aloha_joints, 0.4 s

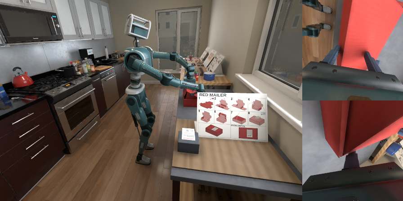R joints 64 18 -81 39 118 -49 -23, 639 -84 78, 22 66 -72, -43 73 53, 0. L joints 86 1 -107 60 97 -74 -31, 516 -25 138, -3 0 -100, 100 0 -3, 73. Torso joints 482. Base. Camera 415 -1383 648, -19 89 -42, 98 18 -6
[1.505, 0.013, -1.867, 1.056, 1.690, -1.294, -0.537, 0.66, 1.120, 0.313, -1.414, 0.674, 2.061, -0.857, -0.397, 0.00, 0.482, 0.000, 0.000, 0.000]

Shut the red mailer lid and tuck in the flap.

[1.498, 0.003, -1.865, 1.024, 1.690, -1.296, -0.557, 0.65, 1.117, 0.308, -1.416, 0.672, 2.060, -0.860, -0.396, 0.00, 0.481, 0.000, 0.000, 0.000]
